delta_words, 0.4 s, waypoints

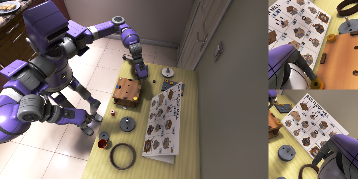R -225 623 236, 0 100 0, 99 0 12, 28, tips 15 17 124, 15 76 125, 6 44 74, -10 40 66. L 50 809 606, -1 100 -3, -46 2 89, 10, tips 15 -29 124, 15 -63 125, 6 -45 64, -10 -43 57. Base. Camera 1786, 1 83 55, 100 -1 0

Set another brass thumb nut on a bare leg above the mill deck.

R right 0 tipaway 1t500500500m500500500r500500500 L right 0 tipaway 1 open 9t500507500i500492500m500500501r500500501 B500500500
